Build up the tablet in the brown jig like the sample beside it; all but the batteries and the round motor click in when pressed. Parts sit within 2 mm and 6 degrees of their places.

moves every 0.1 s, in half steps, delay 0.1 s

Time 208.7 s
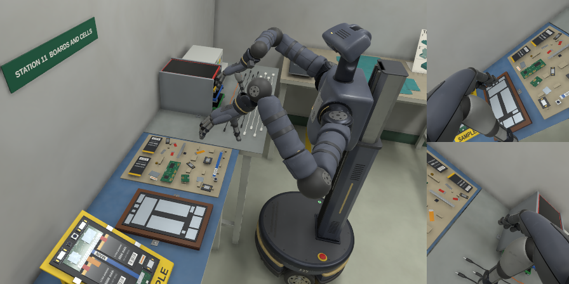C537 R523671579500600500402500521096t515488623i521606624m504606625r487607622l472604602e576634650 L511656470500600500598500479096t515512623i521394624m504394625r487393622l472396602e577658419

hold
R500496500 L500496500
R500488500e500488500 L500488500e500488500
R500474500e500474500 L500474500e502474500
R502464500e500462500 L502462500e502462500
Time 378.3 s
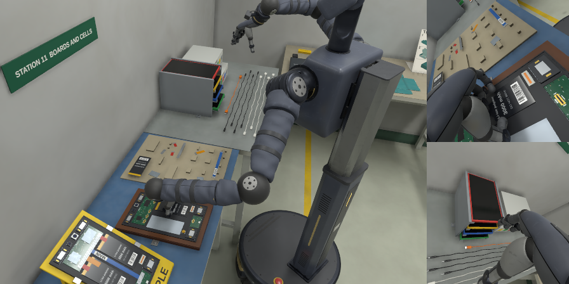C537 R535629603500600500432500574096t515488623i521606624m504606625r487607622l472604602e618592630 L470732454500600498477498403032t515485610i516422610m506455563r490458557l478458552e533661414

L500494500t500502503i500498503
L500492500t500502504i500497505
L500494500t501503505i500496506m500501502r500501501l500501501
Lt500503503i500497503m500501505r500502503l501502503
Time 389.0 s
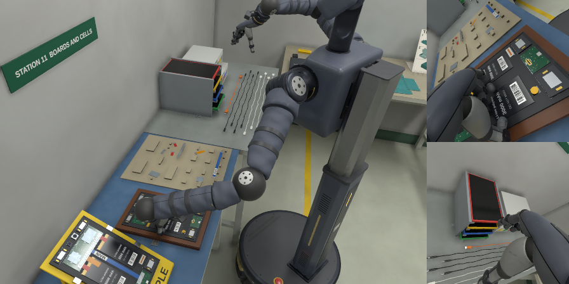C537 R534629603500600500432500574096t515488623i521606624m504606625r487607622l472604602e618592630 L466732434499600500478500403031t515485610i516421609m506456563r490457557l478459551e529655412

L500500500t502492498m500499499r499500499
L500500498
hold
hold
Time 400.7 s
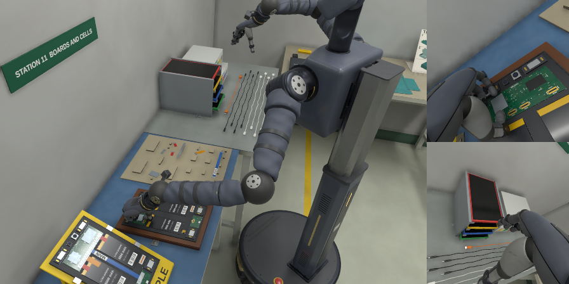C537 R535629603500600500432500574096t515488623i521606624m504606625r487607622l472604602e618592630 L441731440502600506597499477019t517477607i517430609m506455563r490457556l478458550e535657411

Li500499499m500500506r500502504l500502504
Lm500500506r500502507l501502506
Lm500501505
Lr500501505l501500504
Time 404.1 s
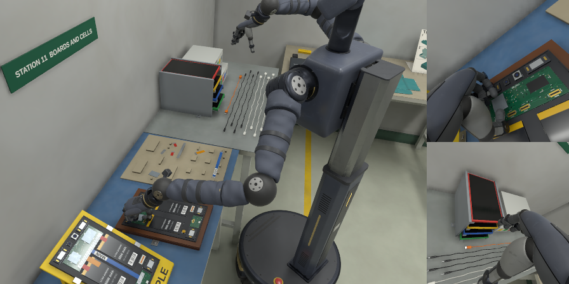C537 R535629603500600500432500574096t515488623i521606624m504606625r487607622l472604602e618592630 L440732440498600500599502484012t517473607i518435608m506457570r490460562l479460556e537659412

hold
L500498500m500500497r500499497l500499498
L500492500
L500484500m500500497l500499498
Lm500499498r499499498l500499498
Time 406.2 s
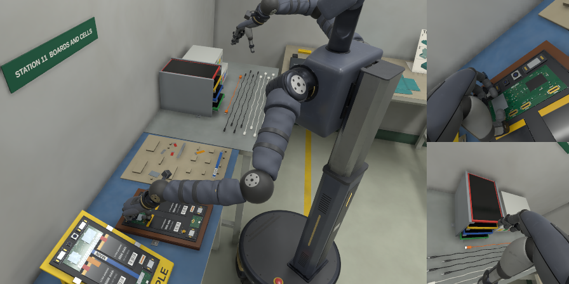C537 R535629603500600500432500574096t515488623i521606624m504606625r487607622l472604602e618592630 L440731440501600503597500476013t518473607i517435608m506455563r490457556l478458551e534655410

Lt500504500i500496500
Lt499504500i499494500m500501504r500501502l500501501
Lm500502507r500502506l501502505
Lm500502508r500501504l500501503
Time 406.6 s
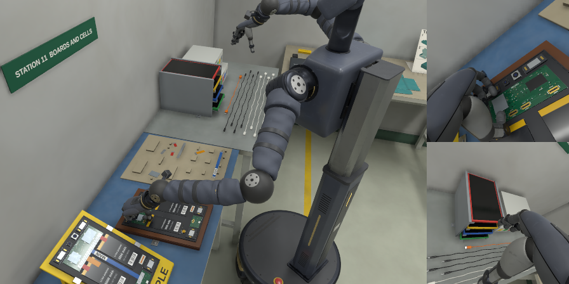C537 R535629603500600500432500574096t515488623i521606624m504606625r487607622l472604602e618592630 L440731440501600503597500476020t517477607i517430608m506456565r490458557l478459552e534655410

Li500500499m500500506r500503504l501502503
Lm500500504r500502504l500501504
hold
Lm500500502
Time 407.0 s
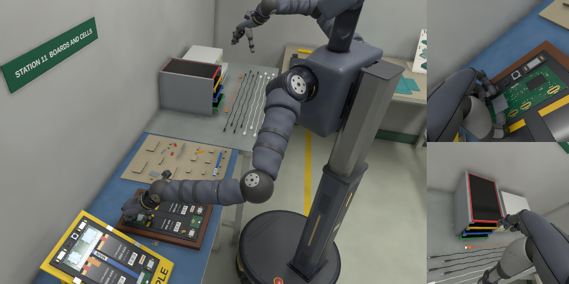C537 R535629603500600500432500574096t515488623i521606624m504606625r487607622l472604602e618592630 L440731440501600503597500476020t517478607i517429608m506457573r490461563l478461557e534655410

Lr500500502l501500502
L500498500t500503499i500496500
L502490500499500496500t498511506i498487508r500499501
L506480499497500495500t498514513i498485513r500499501
L510478500496500493500t499511511
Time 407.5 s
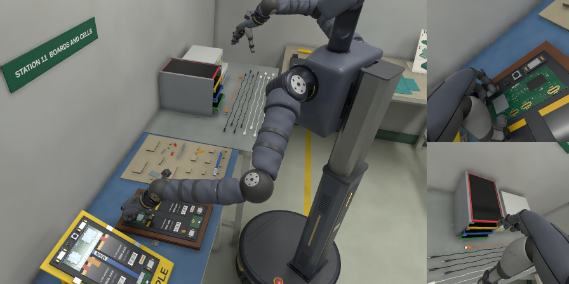C537 R534629603500600500432500574096t515488623i521606624m504606625r487607622l472604602e618592630 L440730440502600502597498476031t516485610i515420613m506457574r490460566l479461560e534654410

L516482496496500493500t499506506
L518482496496500493500t498502501
L520484496496500493500t500501500e511494493
L521488495498500492500t501500500e514504497
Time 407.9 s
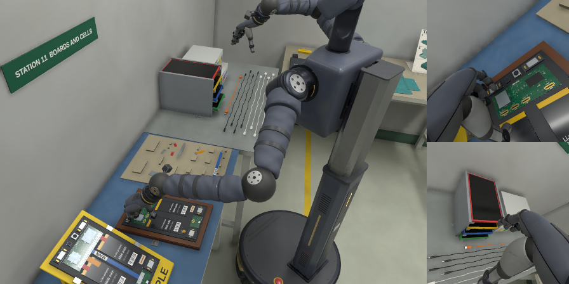C537 R534629603500600500432500574096t515488623i521606624m504606625r487607622l472604602e618592630 L444726439507600499597493476043t514493619i515413620m506457574r490460566l479461560e535651408

L523494493498500492500e516508498
L523498495496502493500e515510501
L520500496496500493500e511510502
L512504497e508516506
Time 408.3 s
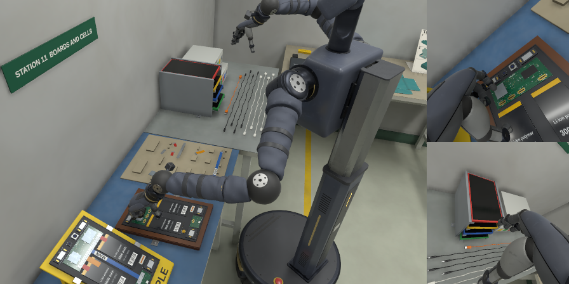C537 R535629603500600500432500574096t515488623i521606624m504606625r487607622l472604602e618592630 L449724438513599497596487476043t515493619i515413620m506457574r490460566l479461560e538653408

L504510499500500498500e504520509
L500520500
L500528500
L502532500
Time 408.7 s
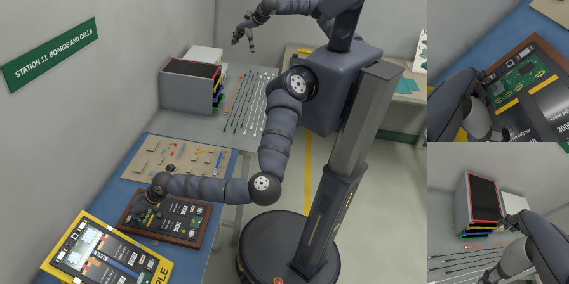C537 R535629603500600500432500573096t515488623i521606624m504606625r487607622l472604602e618592630 L449727437514599497596486476042t515493619i514415620m506457574r490460566l479461560e540656409

L506540499
L507540496i501496502
Li502494503
Li502493503
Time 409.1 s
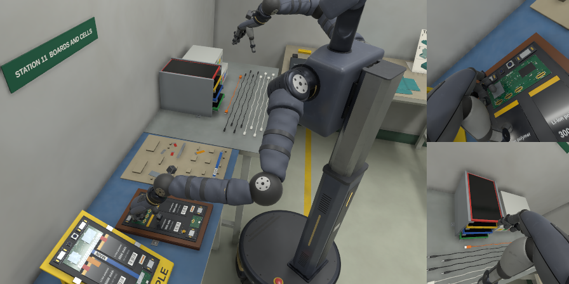C537 R536629603500600500432500573096t515488623i521606624m504606625r487607622l472604602e618592630 L448728438510599498597490476040t515493619i514418618m506457574r490460566l479461560e540658410

L510534498i502491503
L510530498t500498497i501497497
L510512498t500495492i501501493
L508490498t500495492i501503493
L502474498t500496493i501505495
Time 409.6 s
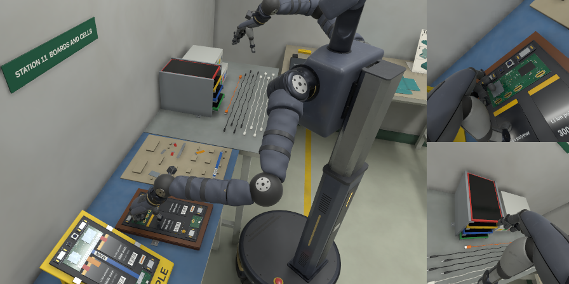C537 R535629603500600500432500574096t515488623i521606624m504606625r487607622l472604602e618592630 L449728438512599497597488477039t515490616i515416614m506457574r490460566l479461560e540658410

L501466504t500497500i500503499m500500499r500500499l500500499
L501472524500504500500t500495500i500505499m500500497r500500497l500500497
L498478546500508502500t500499499i500499500m500500501r499500500l500500499
L493490569501512504500m500500501r500500501l500500501
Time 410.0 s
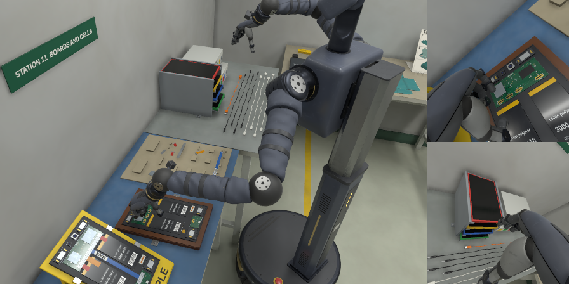C537 R535629603500600500432500574096t515488623i521606624m504606625r487607622l472604602e618592630 L450723439514599497596486476031t515485611i516422610m506457573r490460565l479461559e540655409

L491498586501512506500t500502498i500497500
L491500596501514506500
L494498598504514507500
L494498598504514507500
